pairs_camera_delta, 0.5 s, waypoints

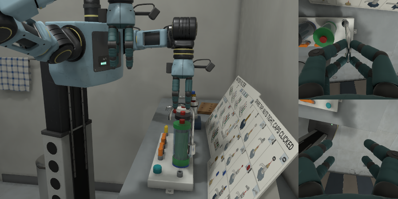R -67 -94 641, 0 97 24, 5 24 -97, 56, tips 19 -36 131, 19 36 131, -19 36 131, -19 -36 131. L 98 14 785, -2 99 14, -15 13 -98, 4, tips 19 11 130, 19 -9 131, -19 -10 130, -19 10 130. Base. Camera 464, 0 -97 -24

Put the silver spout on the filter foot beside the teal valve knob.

R: position x=+0 y=+0 z=+1 rotation rx=+0.1 ry=+0.0 rz=+0.0 grip=+1 thumb thumb_x=+0 thumb_y=+0 thumb_z=+0 index index_x=+0 index_y=+1 index_z=+0 middle middle_x=+0 middle_y=+0 middle_z=+0 ring ring_x=+0 ring_y=-1 ring_z=+0 | L: position x=-34 y=+30 z=-10 rotation rx=-0.5 ry=+0.2 rz=+0.0 grip=-4 thumb thumb_x=+0 thumb_y=-13 thumb_z=-6 index index_x=+0 index_y=+21 index_z=-11 middle middle_x=+0 middle_y=+20 middle_z=-11 ring ring_x=+0 ring_y=-21 ring_z=-11 | base forward=+0 left=+0 turn_left=+0.0
